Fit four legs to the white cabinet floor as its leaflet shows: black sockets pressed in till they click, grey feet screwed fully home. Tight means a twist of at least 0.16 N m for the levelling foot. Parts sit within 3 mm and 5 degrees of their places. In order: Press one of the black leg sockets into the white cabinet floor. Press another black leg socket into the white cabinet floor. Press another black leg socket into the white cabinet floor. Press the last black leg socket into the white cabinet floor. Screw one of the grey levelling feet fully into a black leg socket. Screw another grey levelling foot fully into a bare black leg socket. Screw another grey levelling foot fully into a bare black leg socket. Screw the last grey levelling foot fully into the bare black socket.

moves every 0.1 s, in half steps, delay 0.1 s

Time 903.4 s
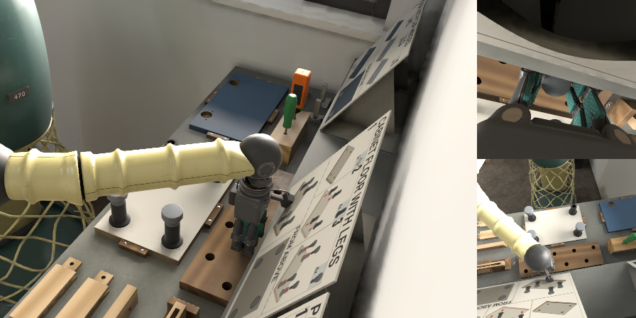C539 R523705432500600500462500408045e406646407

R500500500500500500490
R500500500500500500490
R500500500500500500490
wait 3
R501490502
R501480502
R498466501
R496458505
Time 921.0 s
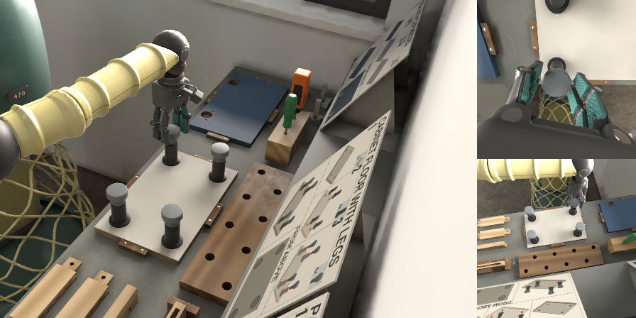C539 R473693509500600500452500412057e406635409

R500500500498400501500e503516500
R500500500498398501500
R501500502500400500500
R501498502499422498500e502512499
R498500501499448498460
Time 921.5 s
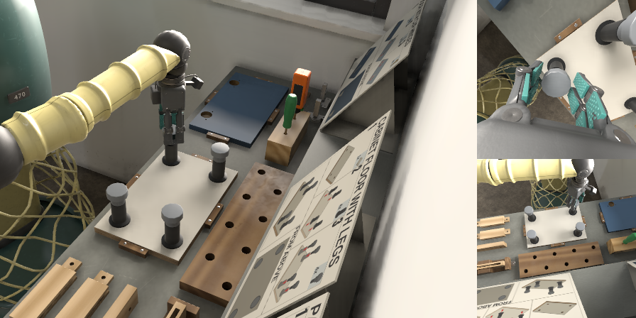C539 R474693509500600500543500410057e407639410

R498502501500482500460
R500502500500514500460
R500502500500550500490
R500502500500582500490e500494500
R500502500501596502490
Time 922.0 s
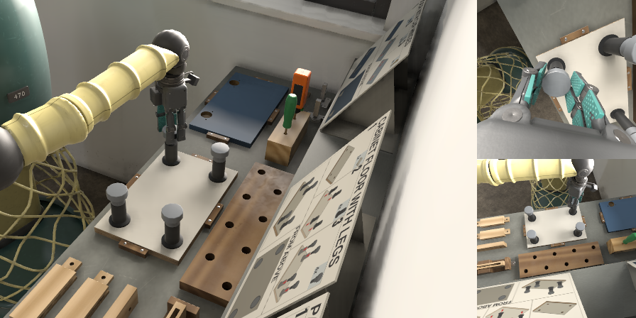C539 R473693509501600500533500406045e407638409

R500502500501600502500
R500502500500602500500
R498502501500600500500e498488501
R498502501502598499500
R501502502503598500500
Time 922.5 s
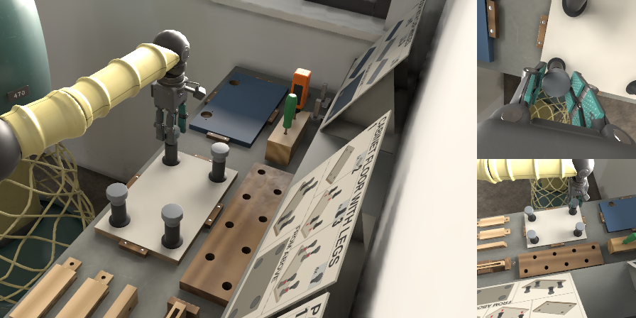C539 R473693509500600499442500418045e406634410

R501502502503600500500e498488501
R500502503502600499500
R500502503502598499500
R501502502502598499500e496484501
R501504502502600499500
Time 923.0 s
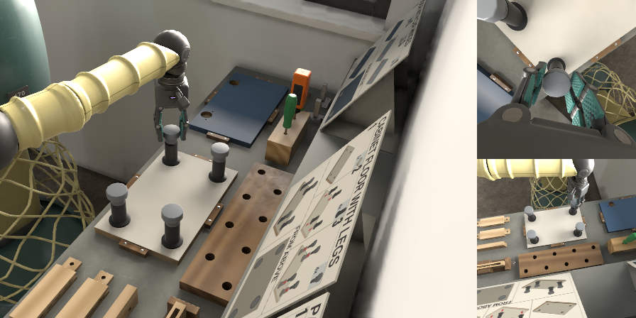C539 R473693509500600500400500499045e406628411

R501504502502600499500e496482501
R501504502502602499500
R501504502502604499500e497482502
R501504502500604500500
R501504502500604500500e498480504
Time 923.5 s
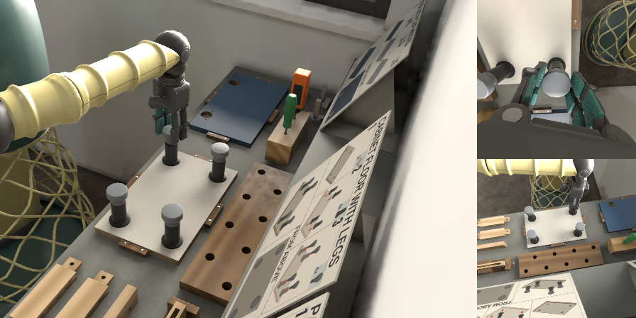C539 R473693509500600500443500582045e405622412

R501504502500604500500
R500504500502604499500
R500504500500604500500e495472506
R501504502500606500500
R501504502500604500500e497474510
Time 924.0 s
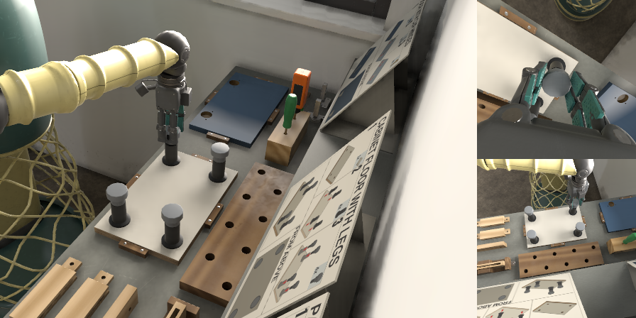C539 R473693509500600500537500593045e404614414

R501504502500604500500
R500504500500604500500
R500504500500596500500e495468511
R500504500500560500500
hold
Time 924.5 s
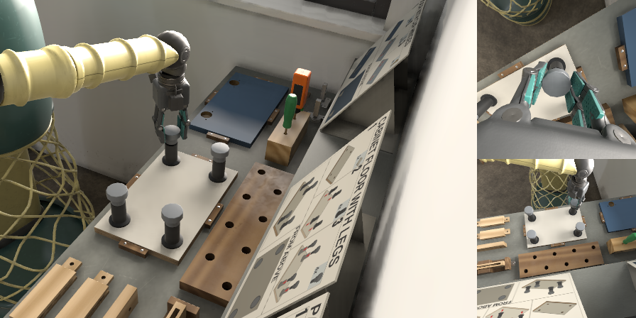C539 R473693509500600500597500526045e403606417

hold
hold
R500500500500500500500
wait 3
R500500500500488500512
R500502500500470500500
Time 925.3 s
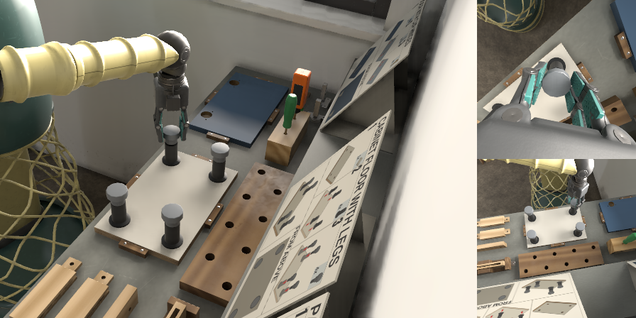C539 R474693509500600500597500525049e403606416

R500502500500440500500
R500500503500414500500
R501498502500402500500e505536487
R500500500500400500500
R500500500500398500500
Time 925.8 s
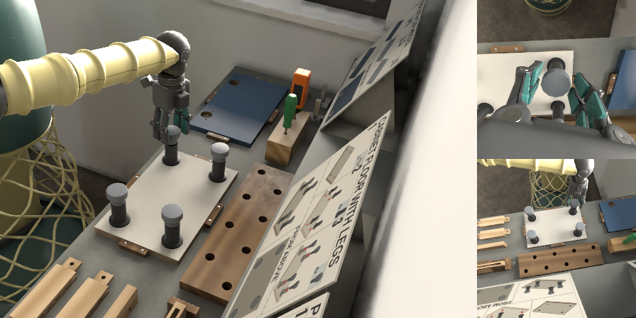C539 R474693509500600500551500586057e404614414

R500500500499400498500
R500500500499400498500e503532490
R500500500500398500500
R500502500500398500500
R500500500500398500500
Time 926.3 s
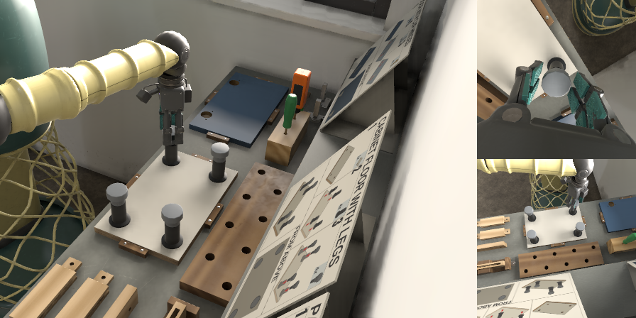C539 R474693509501600500458500591057e405622412

R498500501498400501500e504526495
R500498500500400500500
R501500502500398500500
R500500500499398498500e503522498
R501500502499400498500
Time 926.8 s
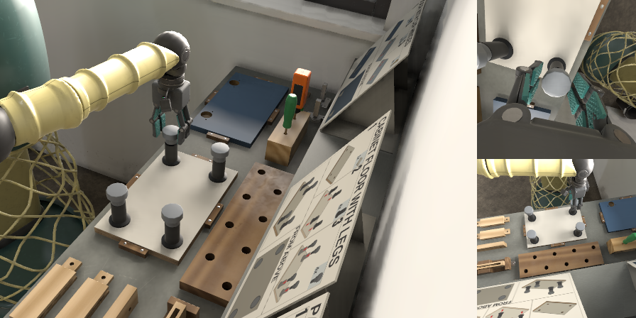C539 R473693509500600500402500518057e405628410

R500500500498400501500e503522498
R500500500498398501500
R501500502500398500500
R500500500500400500500e503522498
R498500501500398500500
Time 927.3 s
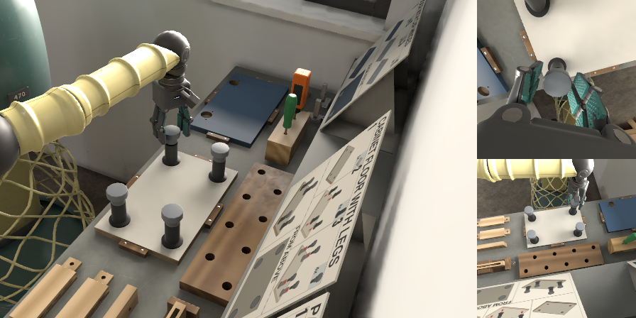C539 R474693509500600500429500430057e406634410

R500500500500398500500
R500500500499400498500e503516500
R500500500499398498500
R500502500498400501500
R500500500498402501500e503514500
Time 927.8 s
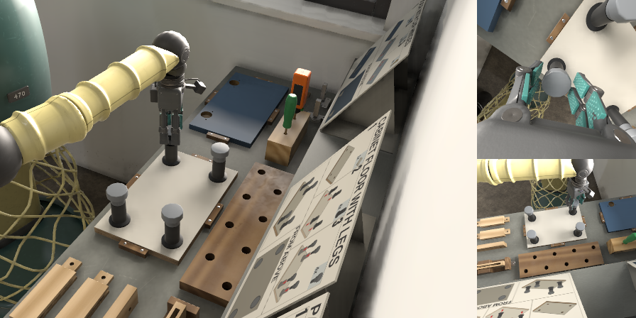C539 R474693509500600500518500402057e407638409

R500498503500422500500
R498500501500448500460
R500502500500482500460
R500502500500514500460
R500502500500550500490e500500500
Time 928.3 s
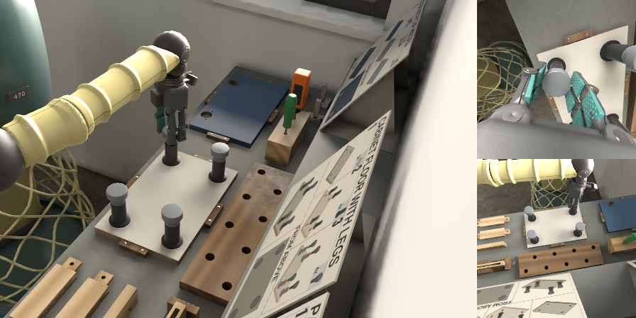C539 R473693509500600500551500414045e407639409

R500502500500580500490
R500502500500596500490
R500502500500602500500e498486501
R501502502500602500500
R501502502500600500500e498486501
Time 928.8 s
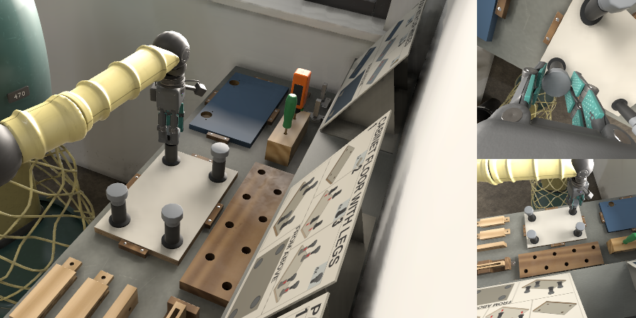C539 R473693509500600500467500405045e407636410

R500502500500600500500
R500502500500598500500e497486500
R500502500500600500500
R500502500500600500500e498486501
R501502502500600500500
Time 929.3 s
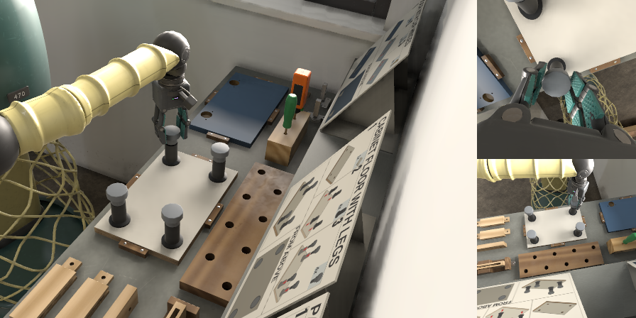C539 R473693509500600500404500471045e406631410

R501502502502598499500
R500502500502598499500e496482501
R500502500502600499500
R501502502502602499500e497482502
R501502502500604500500
